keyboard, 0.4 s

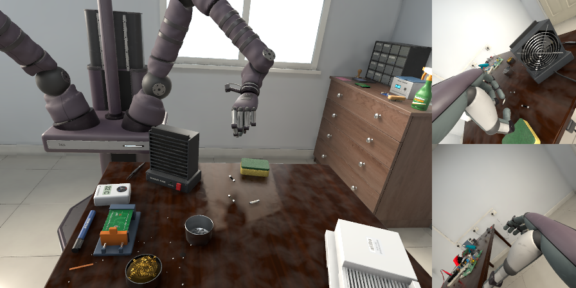R -647 308 482, 86 13 -49, -48 -10 -87, 114, tips 15 -24 137, 21 109 141, 4 109 141, -13 110 136, -28 111 118. L 97 362 826, 2 96 -29, 35 27 90, 11, tips 16 -23 121, 16 -61 122, 7 -35 80, -8 -32 70, -22 -32 63. Camera 486, 3 42 90, 100 -6 0

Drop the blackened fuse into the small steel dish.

L> d2 f27 s8 i7 e14 l2 x1
